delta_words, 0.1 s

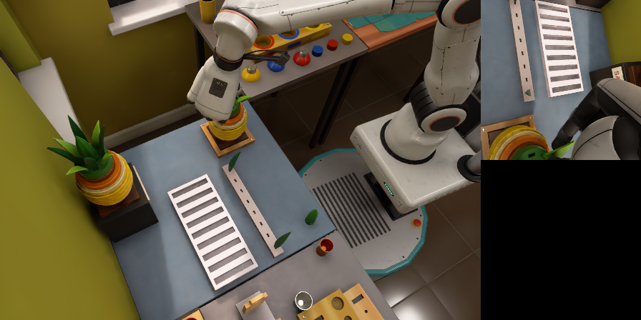R -21 770 585, -3 86 50, -36 46 -81, 2, tips 21 49 176, 23 80 178, 9 63 90, -15 60 81, -31 59 73. Base. Camera 982, 3 88 48, 100 -4 0

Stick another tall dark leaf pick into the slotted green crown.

R left 3 up 11 near 10 open 22t501485500i499517499m500499510r500497509l501498507
